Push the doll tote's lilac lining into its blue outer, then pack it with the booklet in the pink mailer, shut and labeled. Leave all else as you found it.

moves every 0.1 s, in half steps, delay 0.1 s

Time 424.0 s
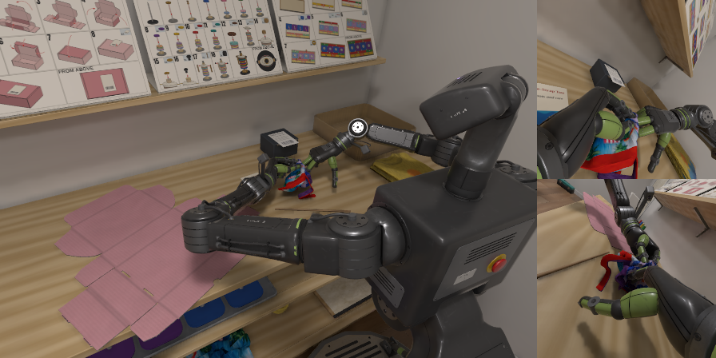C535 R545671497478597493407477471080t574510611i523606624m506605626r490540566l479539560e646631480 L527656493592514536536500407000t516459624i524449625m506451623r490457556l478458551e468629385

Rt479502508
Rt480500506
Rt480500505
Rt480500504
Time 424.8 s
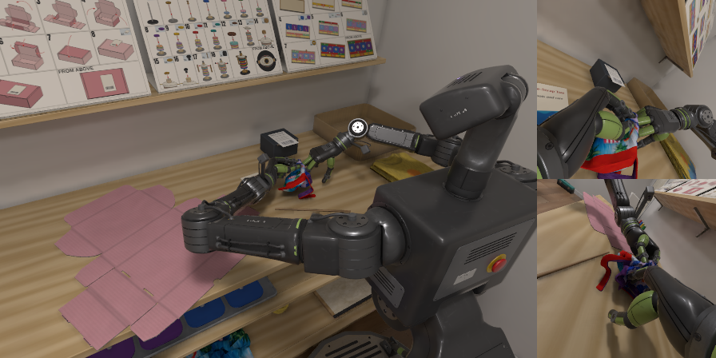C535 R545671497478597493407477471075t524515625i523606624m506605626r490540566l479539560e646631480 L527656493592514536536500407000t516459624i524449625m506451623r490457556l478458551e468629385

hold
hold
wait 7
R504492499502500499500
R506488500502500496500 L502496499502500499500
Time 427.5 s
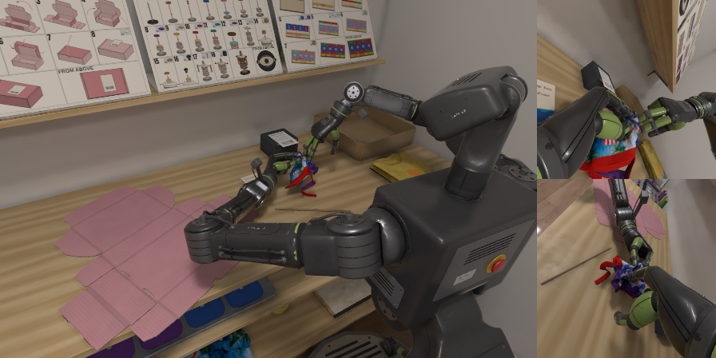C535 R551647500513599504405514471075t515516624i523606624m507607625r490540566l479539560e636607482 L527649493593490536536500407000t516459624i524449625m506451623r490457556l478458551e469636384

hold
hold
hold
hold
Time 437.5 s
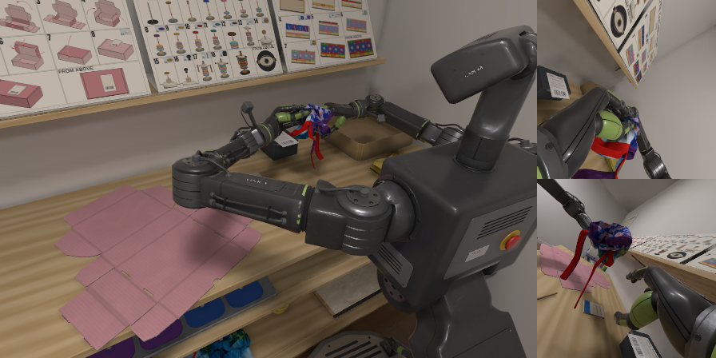C535 R546631514434572480431430478075t515516624i523606624m507607625r490540566l479539560e644621478 L530601486598483511511500401000t516459624i524449625m506451623r487445622l476442609e466596386

R502458499e497460500 L502458499e501460502
R502462499e497464500 L502462499e500464503
R502470499e496468498 L502470499e501470504
R502484499e496478498 L502484499e501480504
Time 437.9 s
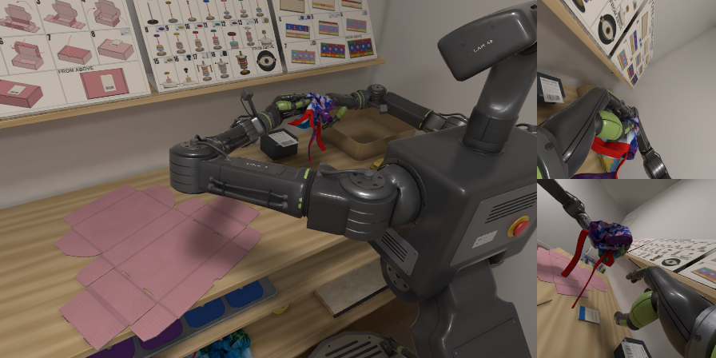C535 R546624514434572480431430478075t515516624i523606624m507607625r490540566l479539560e644614478 L530594486598483511511500401000t516459624i524449625m506451623r487445622l476442609e466590386

Re496492498
hold
hold
hold
hold
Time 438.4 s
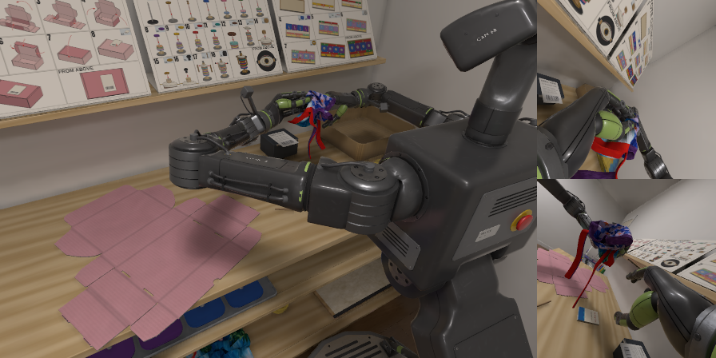C535 R546623514434572480431430478075t515516624i523606624m507607625r490540566l479539560e644612478 L530593486598483511511500401000t516459624i524449625m506451623r487445622l476442609e466587386

hold
Rt500499500
Rt499495501i498500500m499487500
Rt499485501i495500500m498461491
Rt500478500i493500500m499444468
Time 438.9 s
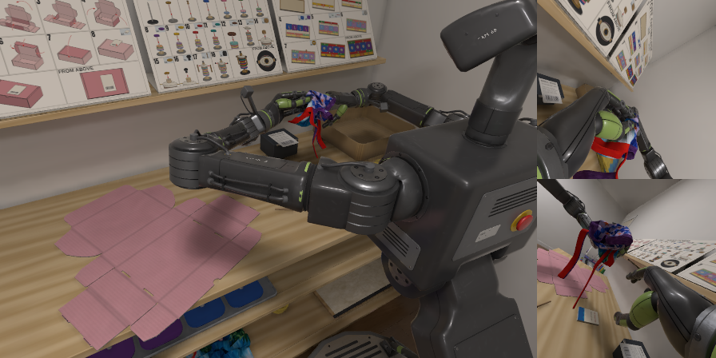C535 R546623514434572480431430478074t515513625i522606624m506598625r490540566l479539560e644612478 L530593486598483511511500401000t516459624i524449625m506451623r487445622l476442609e466587386

Rt501478498i494500500m501455454
Rm502479461
Rm501495481
Rm500499494
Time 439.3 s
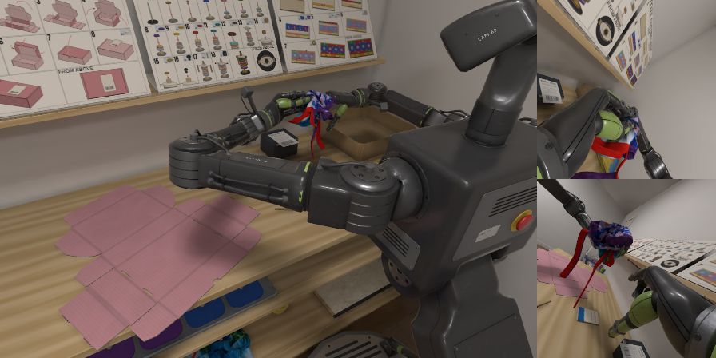C535 R546623514434572480431430478070t515490624i516605624m506545580r490540566l479539560e644612478 L530593486598483511511500401000t516459624i524449625m506451623r487445622l476442609e466587386

hold
hold
hold
hold
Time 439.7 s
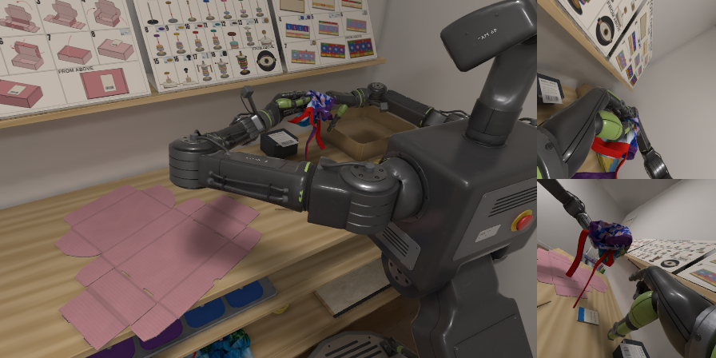C535 R546623514434572480431430478072t515488623i515606624m506544575r490540566l479539560e644612478 L530593486598483511511500401000t516459624i524449625m506451623r487445622l476442609e466587386

hold
hold
R505496493500502503500t500515501i500483502
R507494489t500516501i500482502
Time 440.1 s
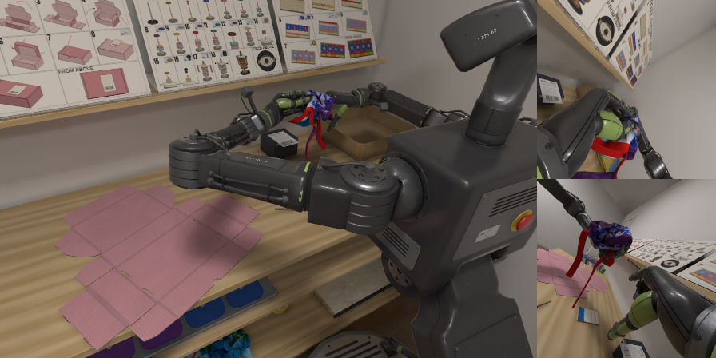C535 R546623514433571480432430479066t515492624i515601625m506544575r490540566l479539560e645612477 L530593486598483511511500401000t516459624i524449625m506451623r487445622l476442609e466587386

R510490484498504507500t500514501i500485501
R512488480498506510500t500512500i500489500
R513490476498506510500t500513500i500489500
R515488474499506511500t500512500i500489500
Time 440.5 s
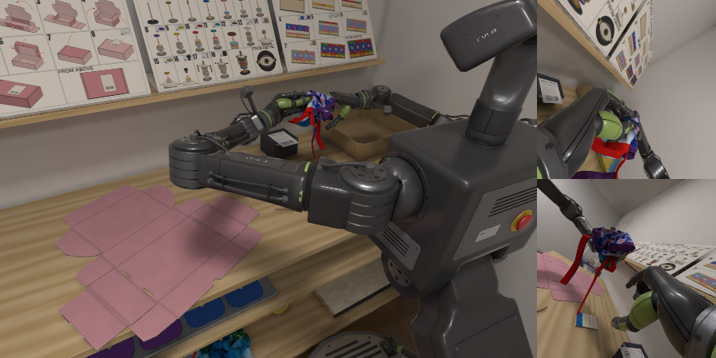C535 R548621510429568481435427482040t515509625i515583626m506544575r490540566l479539560e649615476 L530593486598483511511500401000t516459624i524449625m506451623r487445622l476442609e466587386

R515488474497506513500t500504500i500496500
R515486474497506513500t501517497i502482497m500500497r500500498l500500498
R514488473497506513500t500502500i500498500m500500499r500500501l501500500
R515488474497506513500t500503499i500496499r500500501
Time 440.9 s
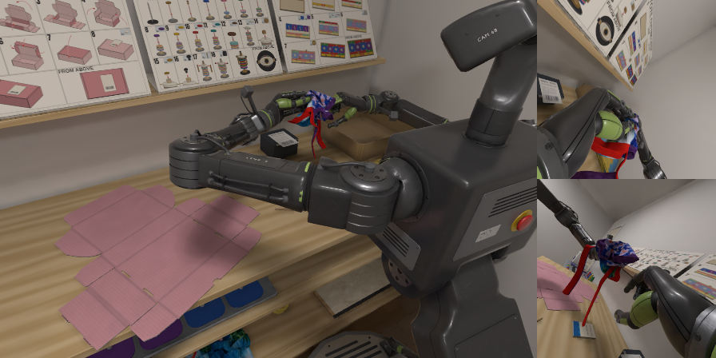C535 R551618505422561484441421486017t516523624i516568625m506544573r490540565l478539559e657620472 L530593486598483511511500401000t516459624i524449625m506451623r487445622l476442609e466587386

R515488474497504513500t499495501i499507501m500500502l500500501
R515488474499504511500m500500501e526512484
R512488474498506510500e524512482
R512488474496506511500e518524477
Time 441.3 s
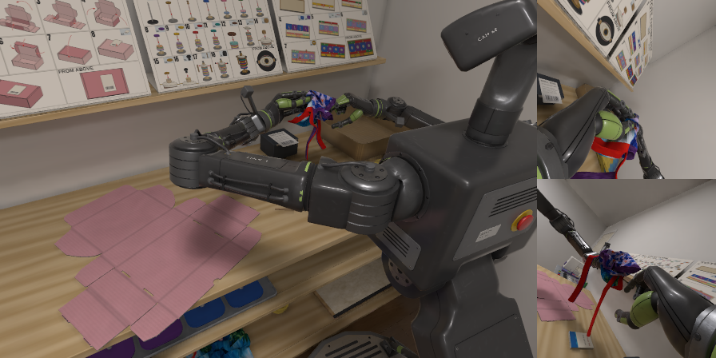C535 R553616500417554486447416490024t515520624i515573625m506543574r490540566l479539560e663624468 L530593486598483511511500401000t516459624i524449625m506451623r487445622l476442609e466587386

R514490473497506513500e512534474
R514488473497506513500e512532474
R513486476497506513500
R513488476499506511500
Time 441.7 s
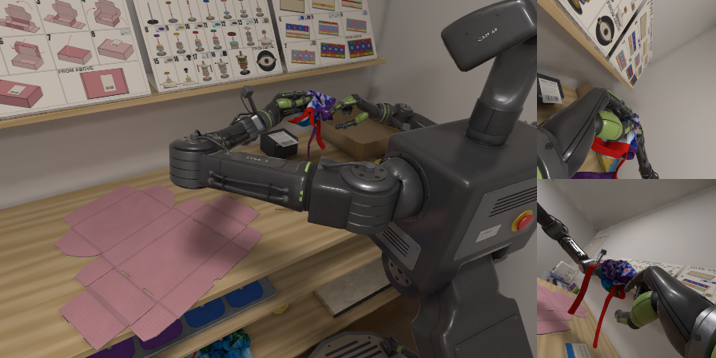C535 R556613495412546490454411494024t515519624i515574625m506543574r490540566l479539560e667630463 L530593486598483511511500401000t516459624i524449625m506451623r487445622l476442609e466587386

R512490474498504510500
R512490477498504510500
R509492482499504508500e499524477
R505494488500502506500e495522481
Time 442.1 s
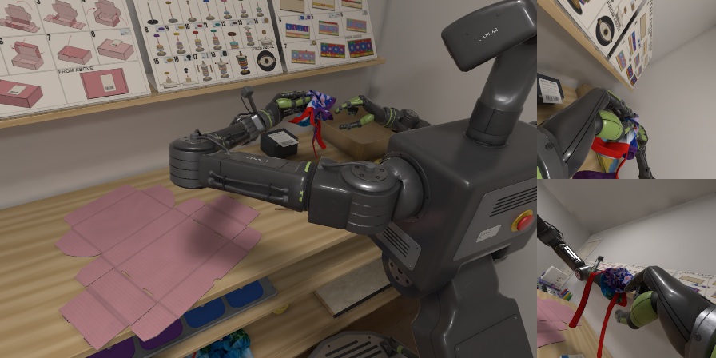C535 R559611490408538493462408497024t515519624i515574625m506543574r490540566l479539560e671636456 L530593486598483511511500401000t516459624i524449625m506451623r487445622l476442609e466587386

R504496492e495512491
hold
hold
hold
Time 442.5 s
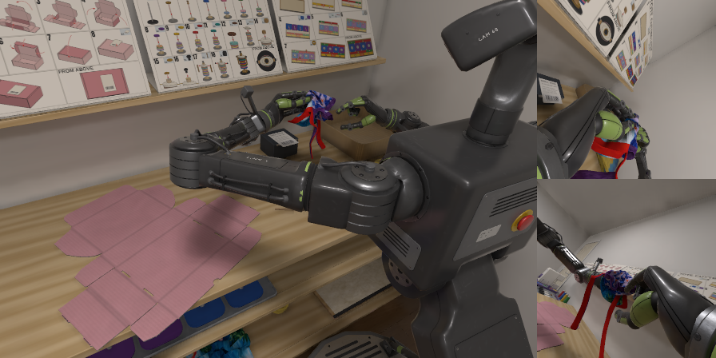C535 R559610489408537493463407497024t515519624i515574625m506543574r490540566l479539560e670637455 L530593486598483511511500401000t516459624i524449625m506451623r487445622l476442609e466587386

hold
hold
hold
hold
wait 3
